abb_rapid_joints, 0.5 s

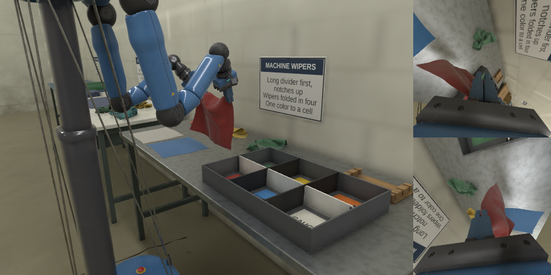R joints -14 7 126 10 -106 -71, 497 -76 295, 39 27 -88, -92 6 -39, 2. L joints 3 -1 126 32 -92 -128, 503 123 293, 50 -50 -71, 50 -51 71, 6. Torso joints 816. Base. Camera -264 -1117 512, 50 82 -29, 85 -53 -5
T_ROB_R: MoveAbsJ [-13.7,6.9,125.9,9.9,-105.6,-70.8], vmax, fine, tool0;
T_ROB_R: g_MoveTo 1.9;
T_ROB_L: MoveAbsJ [3.4,-0.7,126.3,32.0,-91.8,-127.9], vmax, fine, tool0;
T_ROB_L: g_MoveTo 6.4;
Set_torso [815.6];
Set_base [0.0,0.0,0.0];

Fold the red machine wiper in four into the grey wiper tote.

T_ROB_R: MoveAbsJ [-11.6,6.3,126.3,10.9,-105.8,-72.4], vmax, fine, tool0;
T_ROB_R: g_MoveTo 0.0;
T_ROB_L: MoveAbsJ [3.3,-0.4,125.8,31.9,-91.7,-127.9], vmax, fine, tool0;
T_ROB_L: g_MoveTo 0.0;
